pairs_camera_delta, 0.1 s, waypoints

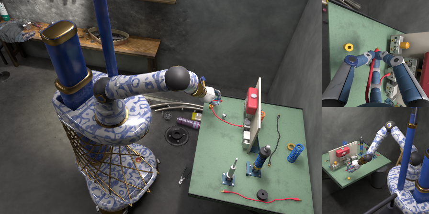R 307 -40 1541, 66 22 71, 70 16 -70, 1, tips 0 -9 148, 5 3 147, -8 6 148. Base. Camera 1923, 0 -64 -77

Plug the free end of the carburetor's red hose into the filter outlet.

position x=+32 y=-6 z=+4 rotation rx=+4.4 ry=+17.9 rz=+10.5 grip=-1 thumb thumb_x=+0 thumb_y=+8 thumb_z=-4 index index_x=-9 index_y=-5 index_z=-5 middle middle_x=+10 middle_y=-7 middle_z=-5 | base forward=+0 left=+0 turn_left=+0.0
